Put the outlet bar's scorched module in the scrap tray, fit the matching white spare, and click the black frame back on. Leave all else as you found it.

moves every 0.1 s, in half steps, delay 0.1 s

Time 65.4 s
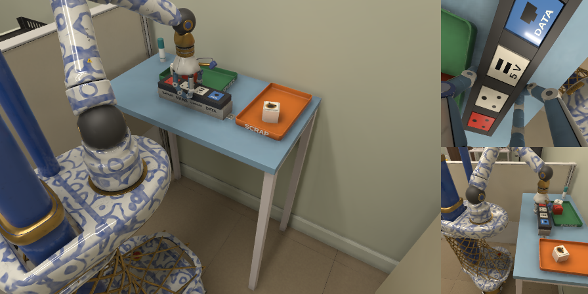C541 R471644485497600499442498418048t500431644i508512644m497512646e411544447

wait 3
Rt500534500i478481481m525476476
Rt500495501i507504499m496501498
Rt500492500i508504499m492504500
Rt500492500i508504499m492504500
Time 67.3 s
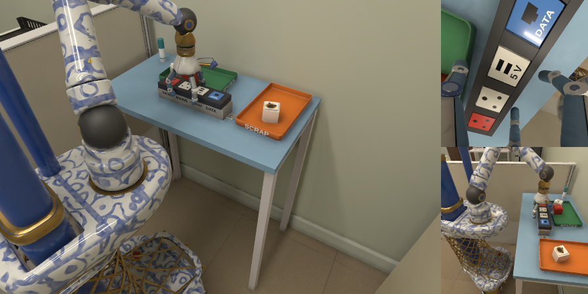C541 R471644485497600498442497418117t500408642i547527646m454527646e408548450

Rt500501500e457552539
Rt500502500e462556538
R500494500t500502500e476538524
R499484499t500502501e490512504
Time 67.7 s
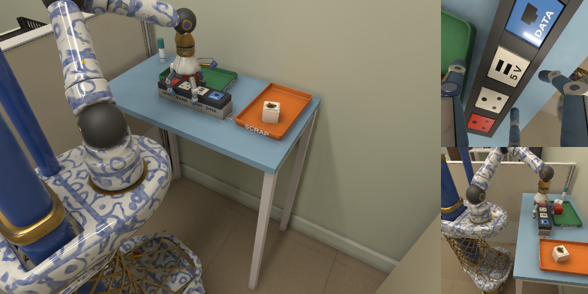C541 R471644485498600498442497419117t500409642i547527646m453527647e400558458

R499456499e496488487
R500428500e496476476
R497406494507500496500t500499500e488466459
R496396487516500493500t500499500e475460440
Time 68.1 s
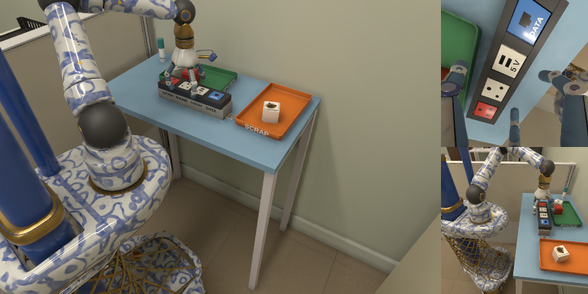C541 R471632485498600499442498418116t500410643i547527646m453527647e398554452

R490404479526500489500e461460426
R487420473533500485500
R486448472534500483500
R487476473533500485500
